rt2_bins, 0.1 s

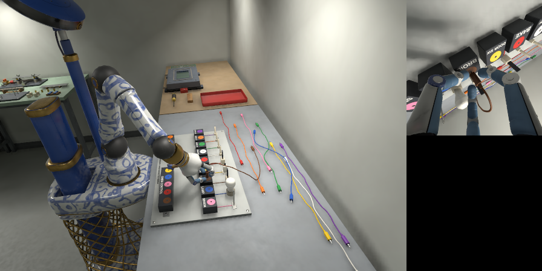R 448 -193 71, 54 31 -79, 59 53 61, 25, tips 0 -20 146, 21 5 144, -20 6 143. Base. Camera 412 -934 702, 4 85 -52, 99 -9 -7

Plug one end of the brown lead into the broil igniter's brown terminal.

0 128 128 128 127 129 128 216 128 129 129 128 128 128 128 128 128 128 128 128
